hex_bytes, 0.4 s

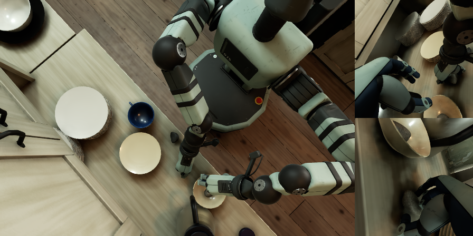R 17 1047 -39, -15 99 2, -21 -1 -98, 24, tips 13 14 91, 13 65 92, 5 36 62, -8 34 56. L 101 853 -76, -8 100 3, 100 7 6, 40, tips 13 -13 104, 20 -65 106, 5 -65 105, -8 -34 55. Camera 1048, -1 99 13, 100 1 0

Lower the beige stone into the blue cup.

800800800800800800CA680882580180B7A580180080080080080080080080080080080080080C800800800800800800800800800800800800
